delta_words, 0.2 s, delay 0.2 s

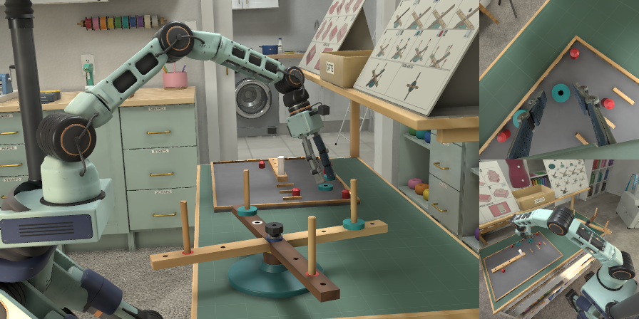R 222 406 1550, 32 93 -21, -53 -1 -85, 58. Base. Camera 1204, -1 22 97, 100 4 0

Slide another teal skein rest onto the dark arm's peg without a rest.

R left 1 down 15 near 2 tipaway 0 B500500500
